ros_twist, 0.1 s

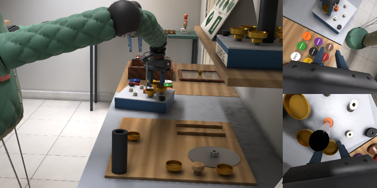R 684 379 74, 0 0 -100, -87 50 0, 46. L 571 599 198, 12 -47 -88, -97 -25 1, 37. Base. Camera 712 -1442 547, -5 96 -27, 100 6 3

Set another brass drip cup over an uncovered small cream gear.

right_twist: {linear: {x: 0.000, y: 0.000, z: 0.000}, angular: {x: -0.01, y: 0.02, z: 0.00}}
right_gripper: {position: 0.058}
left_twist: {linear: {x: 0.000, y: 0.000, z: 0.000}, angular: {x: 0.00, y: 0.00, z: 0.00}}
left_gripper: {position: 0.037}
cmd_vel: {linear: {x: 0.000, y: 0.000}, angular: {z: 0.00}}
